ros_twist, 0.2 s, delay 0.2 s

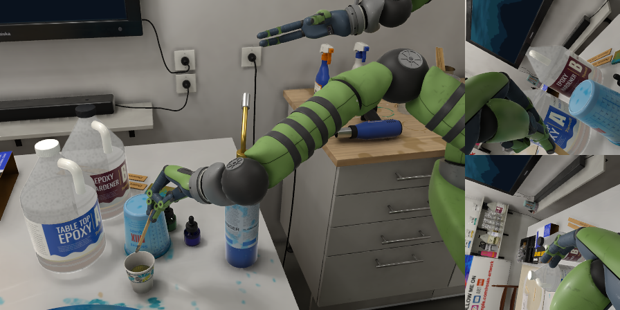R 587 -55 503, 69 73 1, 66 -62 -43, 118, tips 15 -28 141, 23 110 144, 6 110 144. L 830 183 190, 59 3 -81, -57 72 -38, 0, tips 17 -42 145, 15 -54 144, 7 -33 71. Camera 609 837 722, 8 -86 -50, -100 -10 0

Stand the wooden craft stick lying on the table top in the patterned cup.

right_twist: {linear: {x: 0.000, y: 0.000, z: 0.000}, angular: {x: 0.00, y: 0.00, z: 0.00}}
right_gripper: {position: 0.118}
right_thumb: {thumb_x: 0.000, thumb_y: 0.000, thumb_z: 0.000}
right_index: {index_x: 0.000, index_y: 0.000, index_z: 0.000}
right_middle: {middle_x: 0.000, middle_y: 0.000, middle_z: 0.000}
left_twist: {linear: {x: 0.000, y: 0.008, z: -0.058}, angular: {x: -0.04, y: 0.09, z: 0.14}}
left_gripper: {position: 0.000}
left_thumb: {thumb_x: 0.000, thumb_y: 0.000, thumb_z: 0.000}
left_index: {index_x: 0.000, index_y: 0.000, index_z: 0.000}
left_middle: {middle_x: 0.000, middle_y: 0.000, middle_z: 0.000}
